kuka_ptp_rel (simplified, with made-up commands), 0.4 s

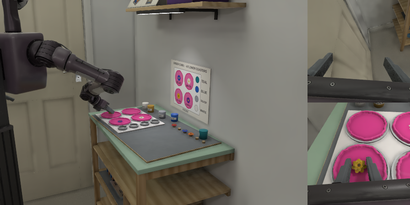R joints 52 46 -89 109 -17 -74 -65, 533 -155 848, 73 -19 -66, -25 -97 0, 31. L joints -15 118 -80 112 62 12 -124, 304 497 918, 78 -23 -58, -53 -73 -42, 110. Torso joints 743. Base. Camera -790 -1325 1389, 81 52 -27, 54 -84 0

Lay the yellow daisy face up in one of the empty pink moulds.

R: PTP_REL {A1 1.23, A2 -0.53, A3 -2.75, A4 -1.16, A5 1.89, A6 0.66, A7 0.15}
R: GRIP(30.2)
